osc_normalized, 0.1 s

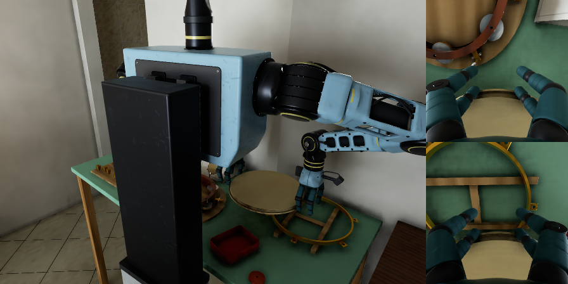R 350 -213 106, 0 -2 -100, -100 3 0, 56, tips 19 -36 131, 19 36 131, -19 37 131, -19 -37 131. L 355 95 108, 1 1 -100, 100 -1 1, 56, tips 19 36 131, 19 -36 131, -19 -37 131, -19 37 131. Base. Camera -471 -414 651, 75 54 -38, 58 -81 0

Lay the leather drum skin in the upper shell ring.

[-0.046, 0.116, 0.001, -0.002, 0.000, -0.008, 0.01, 0.000, 0.000, 0.000, 0.000, 0.000, 0.000, 0.000, 0.000, 0.000, 0.000, 0.000, 0.000, -0.033, 0.117, 0.002, -0.002, 0.002, -0.008, 0.00, 0.000, 0.000, 0.000, 0.000, 0.000, 0.000, 0.000, 0.000, 0.000, 0.000, 0.000, 0.000, 0.000, 0.000, 0.000]
